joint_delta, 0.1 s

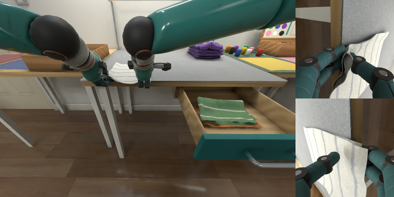R joints 92 29 -86 93 24 -77 -80, 600 13 797, 74 0 -67, -67 1 -74, 17, tips 0 -16 145, 12 20 147, -12 16 147. L joints 78 58 -78 112 -161 68 91, 592 170 798, 74 0 -67, 67 -1 74, 0, tips 0 9 148, 12 -6 149, -12 -7 148. Torso joints 427. Base. Head 0 35. Camera 190 0 978, 82 0 -57, 0 -100 0

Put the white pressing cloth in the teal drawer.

R500500500499500501500496t500505500i500501500m500499500 L500499500499500500500500t500489494i500511495m500509496 B500500500
